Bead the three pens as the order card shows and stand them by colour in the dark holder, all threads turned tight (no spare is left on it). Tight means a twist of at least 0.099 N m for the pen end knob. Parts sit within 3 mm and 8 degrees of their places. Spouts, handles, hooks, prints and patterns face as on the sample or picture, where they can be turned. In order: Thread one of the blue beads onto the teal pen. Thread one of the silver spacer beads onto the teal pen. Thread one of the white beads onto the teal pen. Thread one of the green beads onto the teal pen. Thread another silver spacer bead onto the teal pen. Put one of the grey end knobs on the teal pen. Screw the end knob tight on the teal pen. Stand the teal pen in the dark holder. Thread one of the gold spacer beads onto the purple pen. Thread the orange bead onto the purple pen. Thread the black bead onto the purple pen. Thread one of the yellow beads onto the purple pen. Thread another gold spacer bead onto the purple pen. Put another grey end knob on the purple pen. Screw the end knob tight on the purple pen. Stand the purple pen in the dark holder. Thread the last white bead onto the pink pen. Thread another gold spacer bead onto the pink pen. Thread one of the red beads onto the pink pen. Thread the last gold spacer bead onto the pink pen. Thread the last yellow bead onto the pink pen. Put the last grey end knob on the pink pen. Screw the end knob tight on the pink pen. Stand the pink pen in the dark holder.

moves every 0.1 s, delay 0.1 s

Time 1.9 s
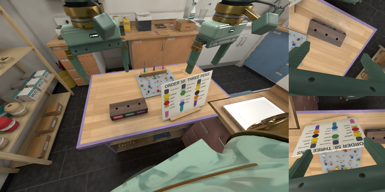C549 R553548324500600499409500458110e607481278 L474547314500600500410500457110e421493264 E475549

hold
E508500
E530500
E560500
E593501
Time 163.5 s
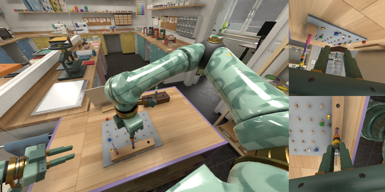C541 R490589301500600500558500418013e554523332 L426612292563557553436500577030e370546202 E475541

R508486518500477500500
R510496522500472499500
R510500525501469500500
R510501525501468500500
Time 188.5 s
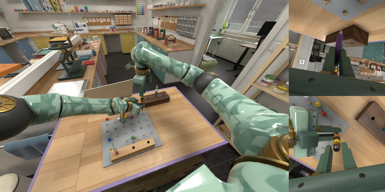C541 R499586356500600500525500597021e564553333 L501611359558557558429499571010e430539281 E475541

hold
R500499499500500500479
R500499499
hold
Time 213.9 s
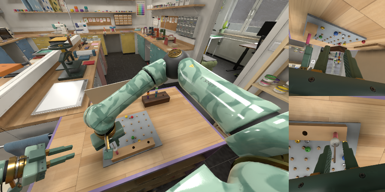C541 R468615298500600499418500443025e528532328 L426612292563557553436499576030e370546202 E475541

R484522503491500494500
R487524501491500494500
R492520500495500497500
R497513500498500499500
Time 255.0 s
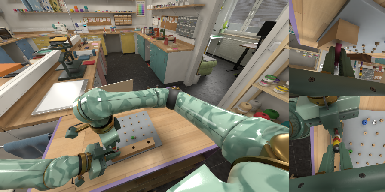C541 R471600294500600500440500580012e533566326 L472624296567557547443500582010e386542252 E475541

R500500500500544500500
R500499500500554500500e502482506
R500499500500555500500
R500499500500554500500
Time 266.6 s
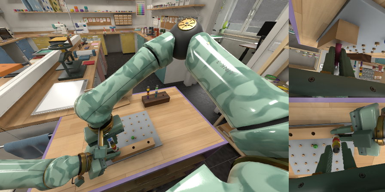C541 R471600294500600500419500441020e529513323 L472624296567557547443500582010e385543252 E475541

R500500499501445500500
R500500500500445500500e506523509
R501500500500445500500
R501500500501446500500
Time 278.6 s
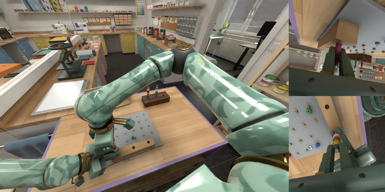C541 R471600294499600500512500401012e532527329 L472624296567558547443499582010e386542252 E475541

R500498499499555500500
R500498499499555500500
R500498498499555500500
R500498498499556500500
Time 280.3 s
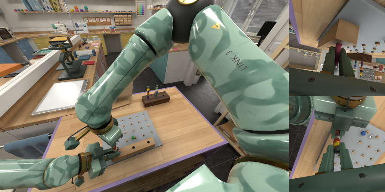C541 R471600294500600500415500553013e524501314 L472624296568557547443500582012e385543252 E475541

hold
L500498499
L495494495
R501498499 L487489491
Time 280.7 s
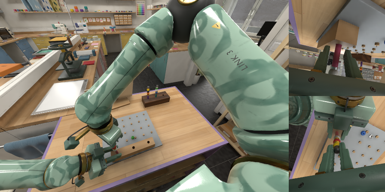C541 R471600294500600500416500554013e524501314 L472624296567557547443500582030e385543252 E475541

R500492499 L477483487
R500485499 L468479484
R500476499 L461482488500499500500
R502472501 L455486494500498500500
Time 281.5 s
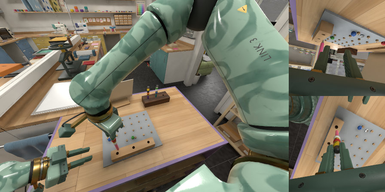C541 R473588297500600500415500553013e532495314 L442613291565557550439500579030e370541215 E475541

R531499544 L467497504500497500500
R532499546 L478498502
R531499547 L489498501
R531499547501501499500
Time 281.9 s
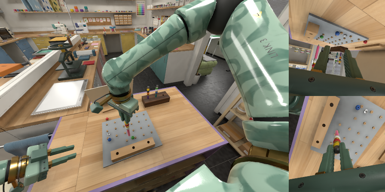C541 R485587315499600499416500554013e549498321 L427612292563557553436500577030e370544204 E475541

R531499546
R531499545e534519509
R530499545501501500500e535527510
R531499546e531528508
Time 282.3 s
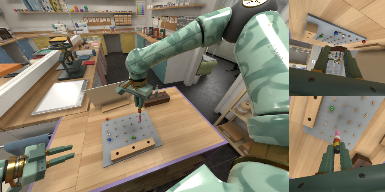C541 R498587335500600500416500555013e565504325 L426612292563557553436500577030e370544204 E475541

R531499546e525521504 L500500500
R531498545500501499500e518515502
R531498546
R530498546
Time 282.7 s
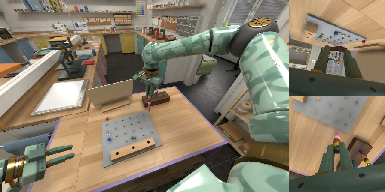C541 R512586355500600499417500556013e576514327 L426612292563557553436500577030e370544204 E475541

R530499546501501500500e507516503
R530499546e504518504
R531499546
R530498545
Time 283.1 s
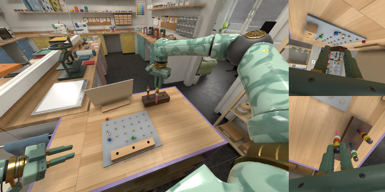C541 R525586375500600499417500556013e579521328 L426612292563557553436500577030e370544204 E475541

R529498544501501500500
R526498541
R520499532
R513500521
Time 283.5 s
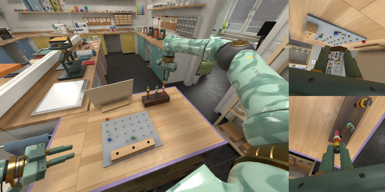C541 R538586394499600499418500557013e573527331 L426612292563557553436500577030e370544204 E475541

R505501511
R500501504
hold
R499500499
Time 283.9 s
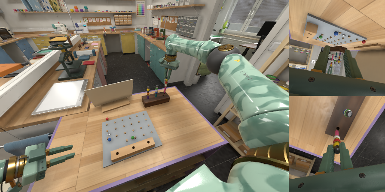C541 R542586400500600500418500557013e568529333 L426612292563557553436500577030e370544204 E475541

hold
hold
hold
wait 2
R499499500
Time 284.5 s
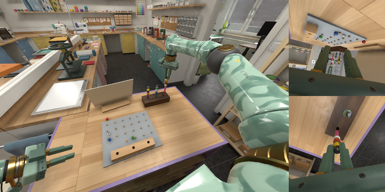C541 R541586400500600500418500557013e569529333 L426612292563557553436500577030e370544204 E475541

hold
hold
hold
R499504499
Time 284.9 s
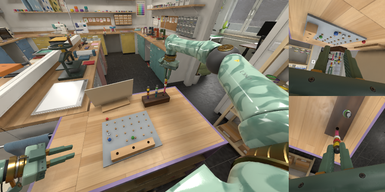C541 R541586400500600500418500557013e568529333 L426612292563557553436500577030e370544204 E475541

R497509498499500501500
R498511499
R499511500
R500511499
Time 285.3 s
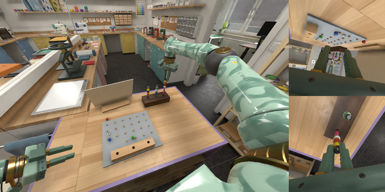C541 R540590400499600499418500557013e568531333 L426612292563557553436500577030e370544204 E475541

R500512499
R501515499
R501517500
R501514500
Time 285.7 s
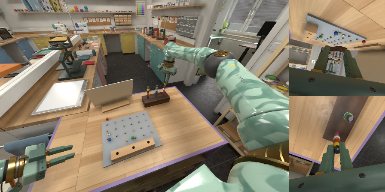C541 R540597400499600500418499557013e568534333 L426612292563557553436500577030e370544204 E475541

R500508499
hold
hold
hold
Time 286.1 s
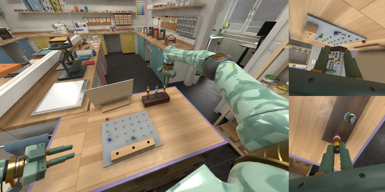C541 R540600400499600500418499557013e568536333 L426612292563557553436500577030e370544204 E475541

hold
R500500500500500500515
hold
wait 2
R500498499
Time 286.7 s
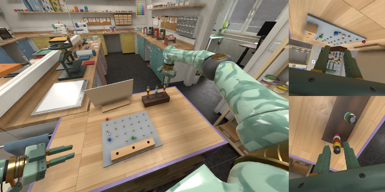C541 R540600400499600500418499557028e568536333 L426612292563557553436500577030e370544204 E475541

R500491499
R499484499
R491483496
R480486493
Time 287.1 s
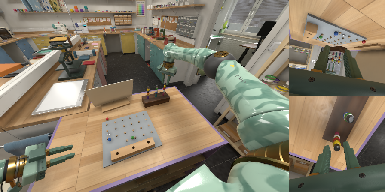C541 R539596400499600500418499557028e568535333 L426612292563557553436500577030e370544204 E475541

R467490488e489487500
R457492485
R454495484500500499500
R457498485
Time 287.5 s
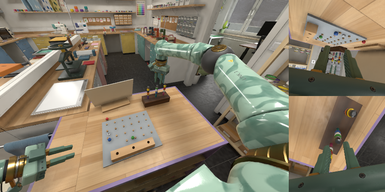C541 R524591394499600500418500557028e564530333 L426612292563557553436500577030e370544204 E475541

R467500488
R479500492
R488499495
R494499497
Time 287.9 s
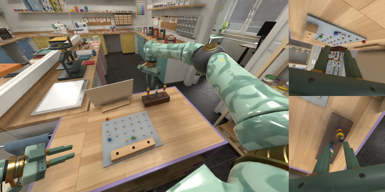C541 R512591390500600500418500557028e556529333 L426612292563557553436500577030e370544204 E475541

hold
hold
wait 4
R501500499
hold
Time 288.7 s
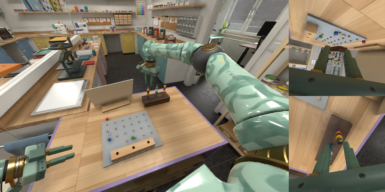C541 R511591389500600500418500557028e556529333 L426612292563557553436500577030e370544204 E475541

hold
hold
R497506502
R495513504
R496517503
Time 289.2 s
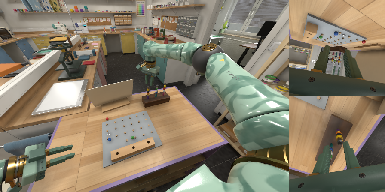C541 R510592390500600500418500557028e555529333 L426612292563557553436500577030e370544204 E475541

R499515501
R501510500501500500500
R501505500
hold
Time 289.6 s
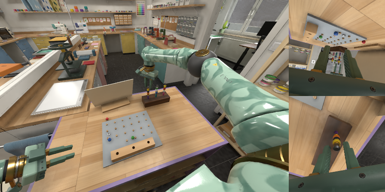C541 R509599391500600500418500557028e553533334 L426612292563557553436500577030e370544204 E475541

hold
R500499499500500500472
hold
hold
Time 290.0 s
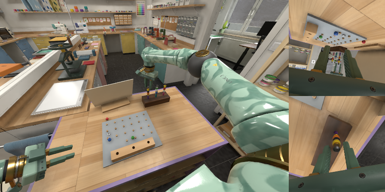C541 R509599391500600500418500557014e553533334 L426612292563557553436500577030e370544204 E475541

hold
R500499500
R500493500
R500486499
R500478499
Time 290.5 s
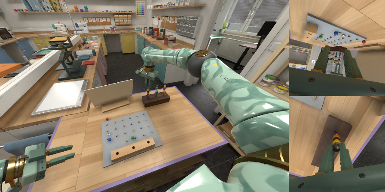C541 R509598391500600500418500557013e553533334 L426612292563557553436500577030e370544204 E475541

R500474500
R500475500
R500480499
R500489499
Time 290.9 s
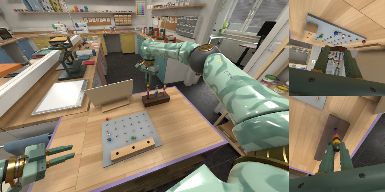C541 R509588391500600500418500557013e553529333 L426612292563557553436500577030e370544204 E475541

hold
hold
hold
R503504499502500499500
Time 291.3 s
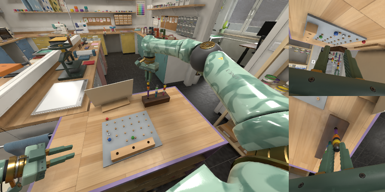C541 R509586391500600500418500557013e553527333 L426612292563557553436500577030e370544204 E475541

R504508498504500499500
R503510499
R502510499502500500500
R500511499
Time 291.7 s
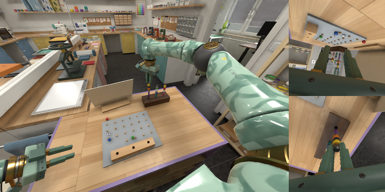C541 R510589391501600504418498557013e556528333 L426612292563557553436500577030e369544204 E475541

R500517500500500500500
R501526501
R502533502
R503535502
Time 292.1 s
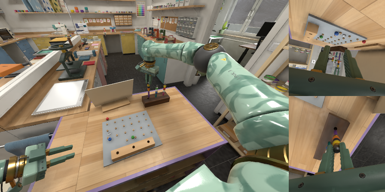C540 R510590391500600506418497557013e557529335 L426612293563557553436499577030e370544206 E475541

R504537502
R501504506499500500500
hold
hold
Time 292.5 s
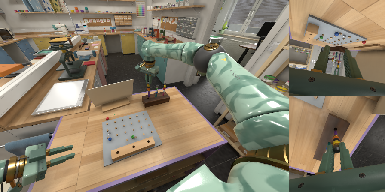C541 R509589391500600506418497557013e557528333 L426612292563557553436500577030e370544204 E475541

hold
hold
R501503501
hold
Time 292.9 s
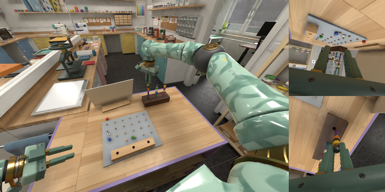C541 R509590391500600506418496557013e557529334 L426611292563557553436500577030e370544204 E475541

R500501500
R500501499
R500500500
hold
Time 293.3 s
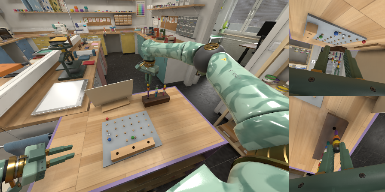C541 R509590391500600506418497557013e557528333 L426612292563557553436500577030e370544204 E475541

hold
R501497499499500501500
R501495498498500501500
R502495498497500502500
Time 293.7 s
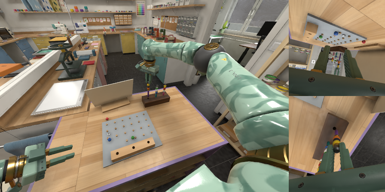C541 R510589391499600504418497557013e557528333 L426612292563557553436500577030e370544204 E475541

R502497498496500503500
R502499498497500502500
hold
hold
